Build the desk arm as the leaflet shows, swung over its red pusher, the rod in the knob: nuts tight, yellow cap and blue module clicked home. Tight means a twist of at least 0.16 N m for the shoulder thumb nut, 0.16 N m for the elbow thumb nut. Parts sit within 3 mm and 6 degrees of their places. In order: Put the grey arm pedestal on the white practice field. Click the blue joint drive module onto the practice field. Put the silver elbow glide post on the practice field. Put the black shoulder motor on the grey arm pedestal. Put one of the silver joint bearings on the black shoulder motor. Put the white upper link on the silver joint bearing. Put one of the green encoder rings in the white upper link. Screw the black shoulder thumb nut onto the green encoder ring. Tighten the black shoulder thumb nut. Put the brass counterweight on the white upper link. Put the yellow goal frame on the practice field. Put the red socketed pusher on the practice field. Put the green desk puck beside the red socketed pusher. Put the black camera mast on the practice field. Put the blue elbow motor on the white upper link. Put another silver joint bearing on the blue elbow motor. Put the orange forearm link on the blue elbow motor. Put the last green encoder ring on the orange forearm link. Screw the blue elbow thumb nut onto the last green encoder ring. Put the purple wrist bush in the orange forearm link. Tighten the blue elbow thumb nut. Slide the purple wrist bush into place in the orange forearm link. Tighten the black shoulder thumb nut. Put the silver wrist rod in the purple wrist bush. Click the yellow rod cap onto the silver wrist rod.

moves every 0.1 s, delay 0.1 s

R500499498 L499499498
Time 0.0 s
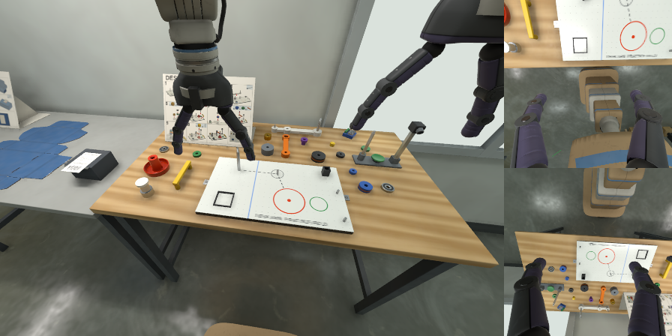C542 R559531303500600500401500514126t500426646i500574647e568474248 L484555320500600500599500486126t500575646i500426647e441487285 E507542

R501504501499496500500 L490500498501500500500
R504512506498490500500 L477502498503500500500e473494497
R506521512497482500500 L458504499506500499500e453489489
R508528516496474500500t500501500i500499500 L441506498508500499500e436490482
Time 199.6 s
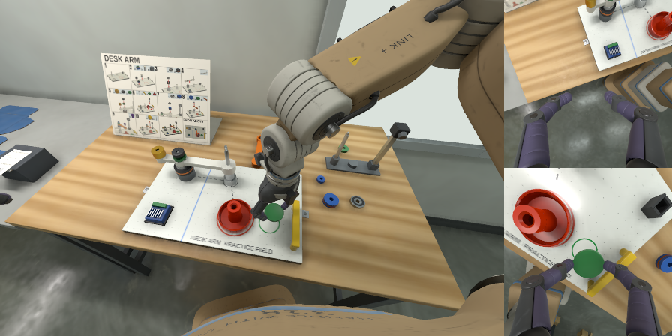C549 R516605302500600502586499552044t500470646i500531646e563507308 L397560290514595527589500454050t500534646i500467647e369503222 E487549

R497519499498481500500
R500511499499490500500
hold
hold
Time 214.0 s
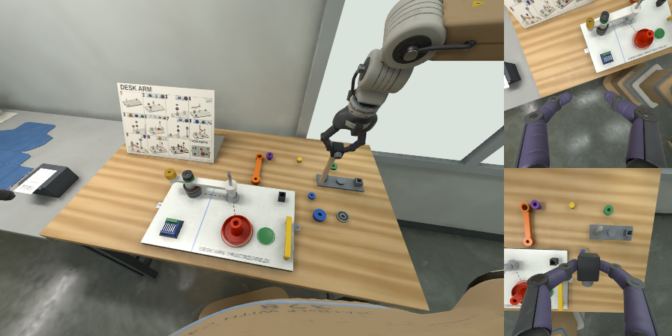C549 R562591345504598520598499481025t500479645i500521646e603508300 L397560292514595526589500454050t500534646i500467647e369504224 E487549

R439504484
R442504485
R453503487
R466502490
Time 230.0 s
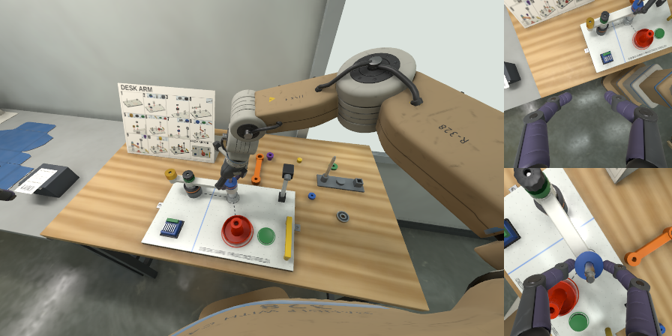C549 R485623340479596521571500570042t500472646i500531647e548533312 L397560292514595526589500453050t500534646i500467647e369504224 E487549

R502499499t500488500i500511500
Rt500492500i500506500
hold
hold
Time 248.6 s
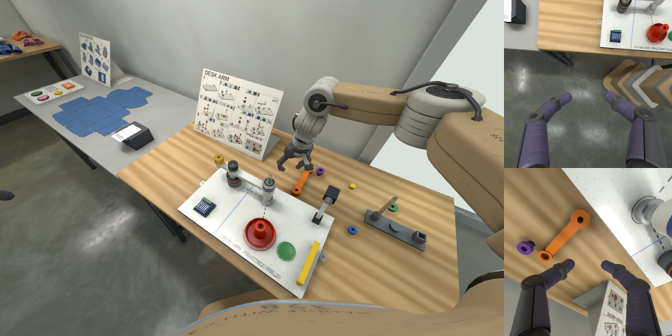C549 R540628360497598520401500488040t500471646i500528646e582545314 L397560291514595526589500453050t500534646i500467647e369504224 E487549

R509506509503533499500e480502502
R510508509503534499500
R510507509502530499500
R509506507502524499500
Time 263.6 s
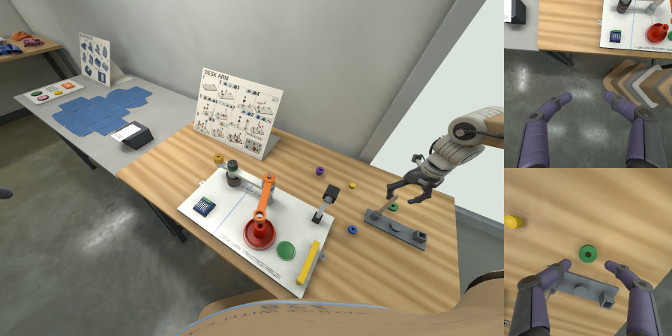C549 R631640330500600500596500473051t500466646i500534647e629539285 L397559292514595526589500453050t500534646i500467647e369503224 E487549

R499521499
R499516498
R500510498
hold
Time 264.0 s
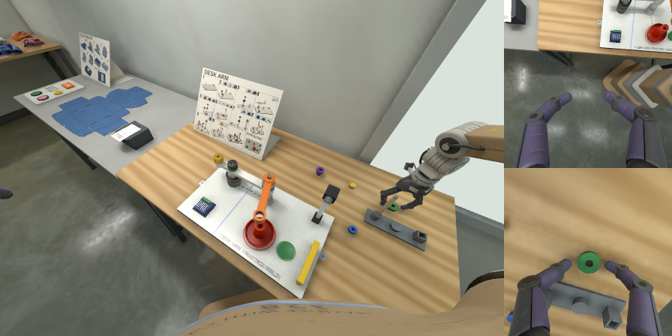C549 R631647330500600500596500473051t500466646i500534647e627542287 L397559292514595526589500453050t500534646i500467647e369503224 E487549

hold
hold
Ri500501500
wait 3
R499498500t500504501i500496501
Rt500504500
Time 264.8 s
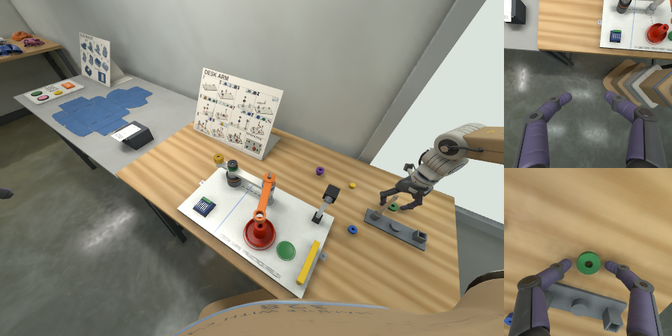C549 R631648330500600500596500473051t500466646i500534646e627543287 L397559292514595526589500453050t500534646i500467647e369503224 E487549

R500498499t500505500i500495500
Rt500505500i500495500
Rt500505500i500494500
Rt500505500i500495500
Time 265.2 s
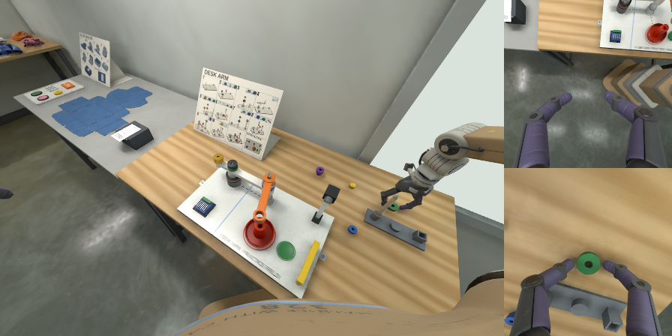C549 R631647330500600500596500473041t500472646i500530647e627543287 L397559292514595526589500453050t500534646i500467647e369503224 E487549

R499498499t500505500i500495500
Rt500505500i500495500
R499496499t500502499i500497499
R498485499t500504498i500491497
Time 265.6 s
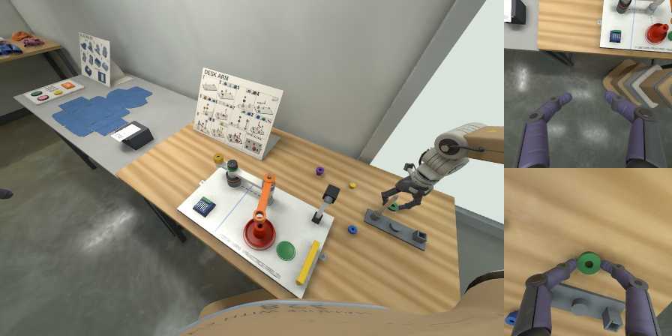C549 R631647330500600500596500473034t500476646i500527647e627543287 L397559292514595526589500453050t500534646i500467647e369503224 E487549

R494472499500499500500t500507497i500486496
R481460499500498500500t500509497
R466455499500497500500
R453457500500496500500
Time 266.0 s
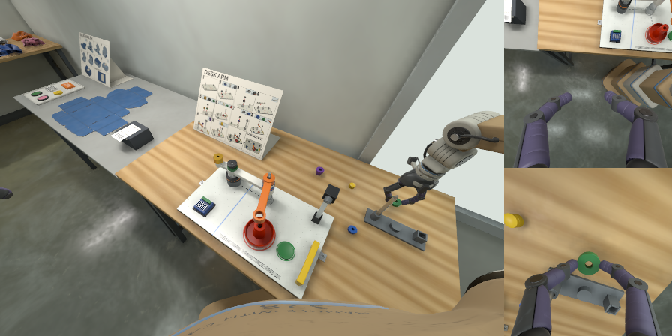C549 R627637330500600501597500474032t500476646i500525646e630538284 L397559292514595526589500453050t500534646i500467647e368503224 E487549

R445462500499495500500
R439467500499494500500
R437472499499494500500
R435476499499495501500e471480529
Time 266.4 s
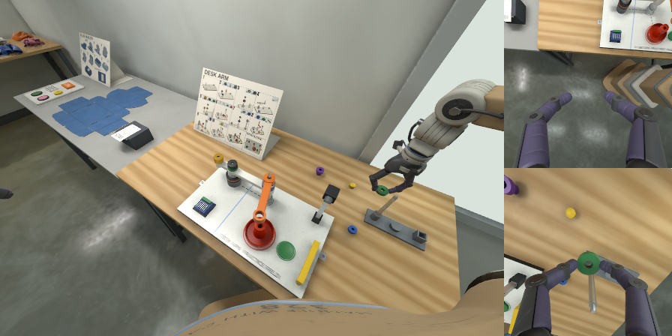C549 R603620331501600502598500482032t500477645i500525646e626531289 L397559292514595526589500454050t500534646i500467647e369503224 E487549

R434478499499495501500e467477530
R435479499499494501500e460475530
R434481499499494500500e455479530
R435483500499494500500e453484527
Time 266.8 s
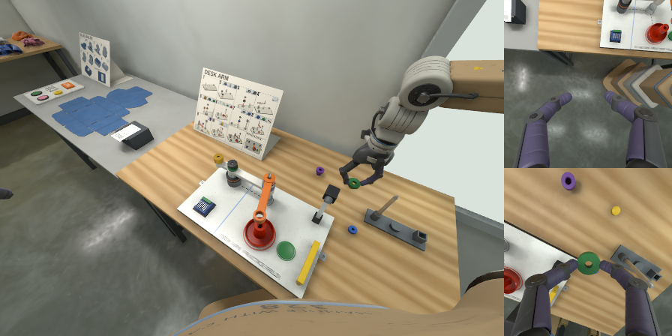C549 R579612332500600501599500489032t500477645i500525646e616524298 L397559292514595526589500454050t500534646i500467647e369503224 E487549

R434484500499494501500e449486524
R434485500500495501500e445482519
R435486499500495501500e443483514
R436487499500495501500
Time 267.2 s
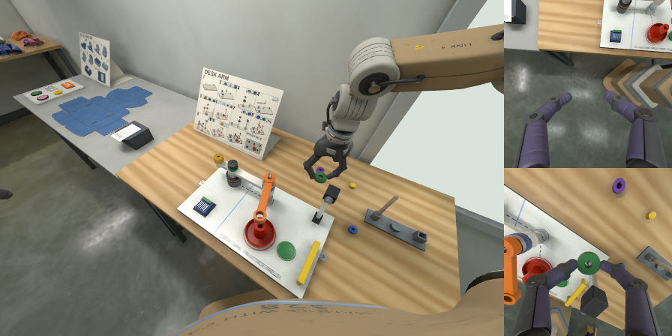C549 R551606333501600500600499498032t500477645i500525646e594516308 L397559291514595526589500454050t500534646i500467647e369503224 E487549

R438488500500496501500
R449491500500497501500
R463494499
R483496499
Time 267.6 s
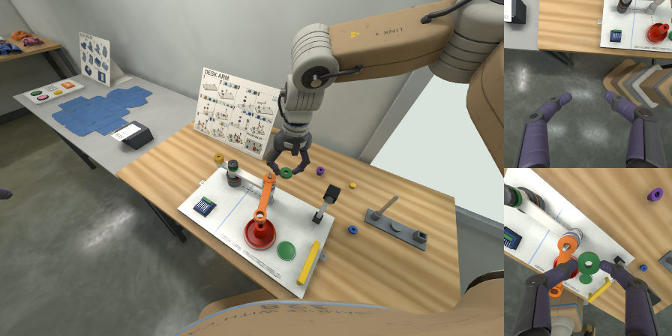C549 R526602333500600500600500503032t500477645i500525646e572513311 L397559291514595526589500454050t500534646i500467647e369503224 E487549

R496498499
hold
R502499499
hold
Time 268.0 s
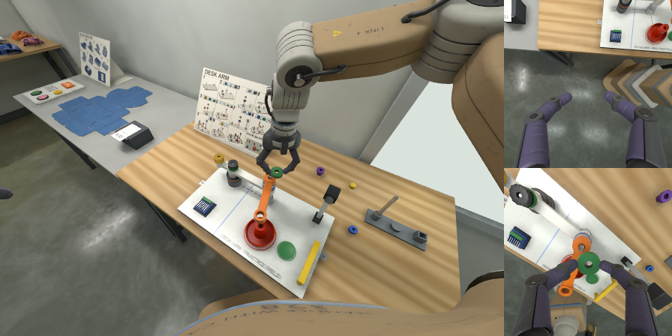C549 R521601333500600500600500504032t500477645i500525646e568513311 L397559291514595527589500453050t500534646i500467647e369503224 E487549

hold
hold
hold
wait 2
R502499499
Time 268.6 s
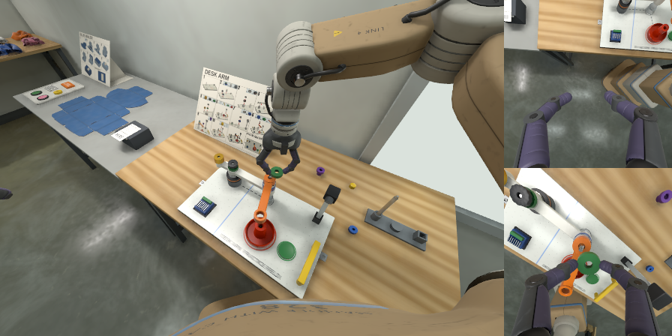C549 R521601333500600500600500504032t500477645i500525646e568513311 L397559291514595526589500453050t500534646i500467647e369503224 E487549

R503499499
hold
hold
R502499499
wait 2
R495500504
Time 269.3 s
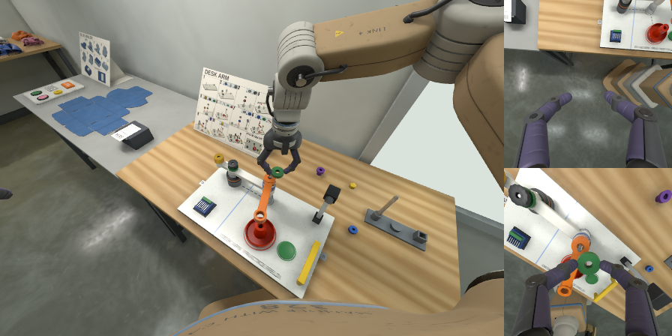C549 R522601333500600500600500504032t500477645i500525646e568513311 L397559291514595526589500453050t500534646i500467647e369503224 E487549

R489502509
R490506508
R494510505
R498511501
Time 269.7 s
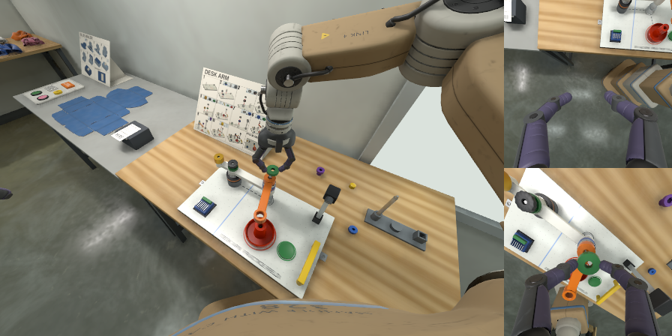C549 R518602336500600500600500504032t500477645i500525646e564514312 L397559291514595527589500454050t500534646i500467647e369503224 E487549

R500510499
R502509499
R502509499
R501508499
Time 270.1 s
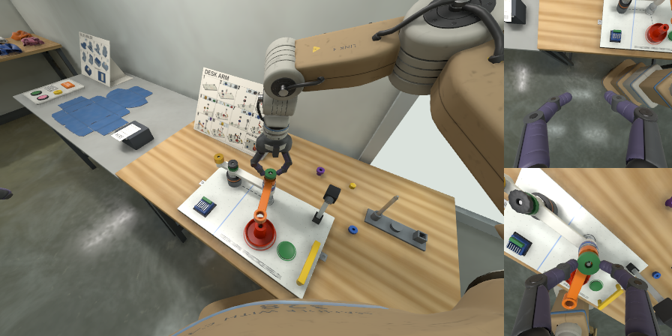C549 R517607337500600500600500504032t500477645i500525646e562517312 L397559291514595527589500453050t500534646i500467647e369503224 E487549

R501507499
R501503499
hold
hold
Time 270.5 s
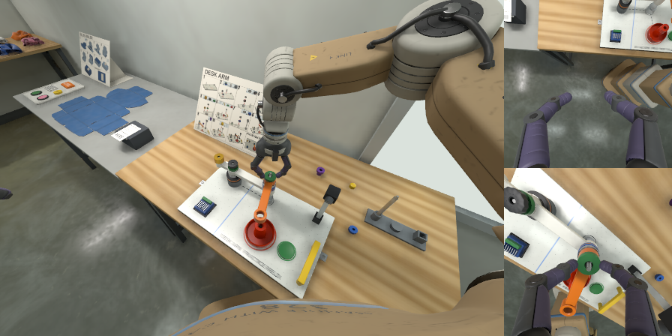C549 R517610337500600500600500504032t500477645i500525646e562519313 L397559291514595526589500453050t500534646i500467647e369503224 E487549

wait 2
Rt500504499i500493498
Rt500499500i500499500
Rt500498500i500502500
Rt500496500i500504500
Rt500491500i500509500
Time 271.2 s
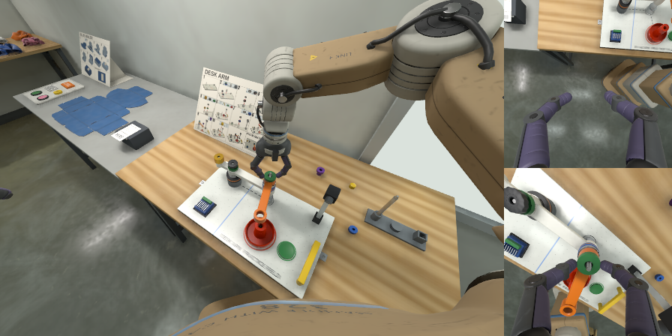C549 R517610337500600500600500504035t500475646i500527646e562519313 L397559291514595526589500453050t500534646i500467647e369503224 E487549

Rt500491500
Ri500505500
hold
R502493499
